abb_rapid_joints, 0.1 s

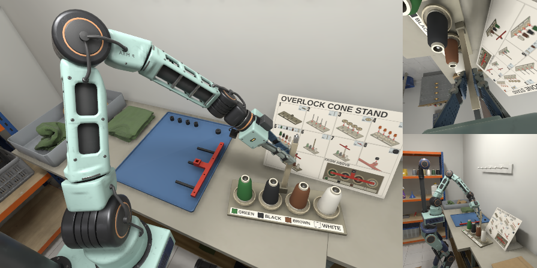R joints -16 30 -53 121 -51 21 105, 400 -391 210, 4 -73 -68, 100 7 -1, 15. Torso joints 352. Base. Camera -94 -318 757, 67 29 -68, 29 -95 -11
MoveAbsJ [-16.4,29.9,-52.5,120.9,-50.8,20.7,104.6], vmax, fine, tool0;
g_MoveTo 15.1;
Set_torso [351.8];
Set_base [0.0,0.0,0.0];

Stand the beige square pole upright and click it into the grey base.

MoveAbsJ [-16.4,29.8,-52.6,120.9,-50.8,20.8,104.5], vmax, fine, tool0;
g_MoveTo 0.0;
Set_base [0.0,-0.1,0.0];
